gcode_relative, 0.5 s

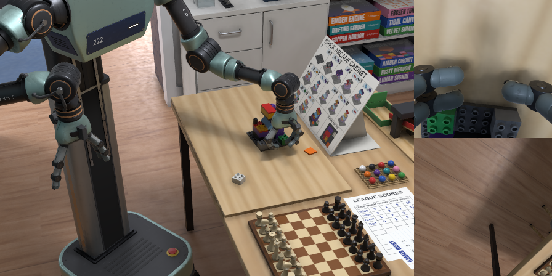R 350 -360 325, 0 0 -100, 0 100 0, 126, tips 0 -75 146, 12 74 147, -12 74 147. L 478 361 51, -1 -1 -100, -43 -90 1, 31, tips 0 25 129, 12 -24 130, -12 -24 130. Base. Camera 1311 -994 1107, -55 64 -54, 77 64 -3

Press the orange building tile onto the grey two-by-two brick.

T1 G91 G1 X0.4 Y0.5 Z0.0
T2 G91 G1 X52.1 Y70.6 Z-0.8 A0.0 B-0.4 C6.6 S33.8
T2 M100 (thumb) 0.0 3.9 1.8
T2 M100 (index) 0.0 -3.9 1.8
T2 M100 (middle) 0.0 -2.9 1.8
